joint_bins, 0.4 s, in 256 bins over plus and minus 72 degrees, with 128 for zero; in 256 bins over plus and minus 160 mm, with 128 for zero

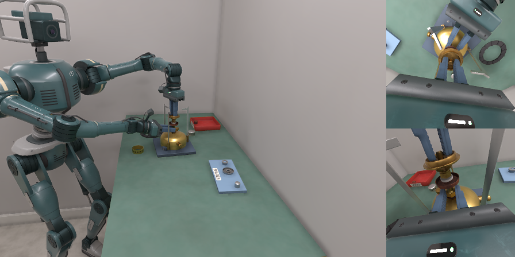R joints 72 -12 -102 69 -13 -30 -84, 497 307 106, 58 79 -21, 81 -59 0, 22. L joints 112 53 -108 88 -77 90 -77, 503 314 189, 0 0 -100, -94 35 0, 14. Torso joints 408. Base. Camera 1127 -662 590, -43 82 -38, 88 48 4

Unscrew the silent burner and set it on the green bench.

128 128 128 128 128 128 128 0 123 129 135 128 125 131 44 1 128 128 128 128
